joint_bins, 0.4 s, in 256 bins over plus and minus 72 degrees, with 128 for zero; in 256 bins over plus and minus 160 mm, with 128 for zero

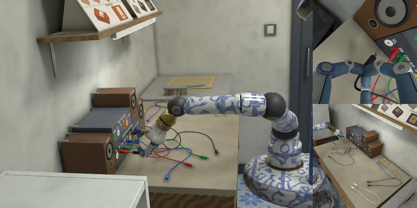R joints -89 56 -84 83 50 49 77, 576 364 90, 64 2 -77, 31 -92 23, 1, tips 0 -9 133, 5 3 130, -7 6 134. Torso joints 381. Base. Camera 37 1524 687, 35 -89 -30, -94 -34 -8

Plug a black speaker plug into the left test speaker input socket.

145 135 139 108 133 127 128 0 128 130 127 126 127 126 130 127 126 128 128 128 128
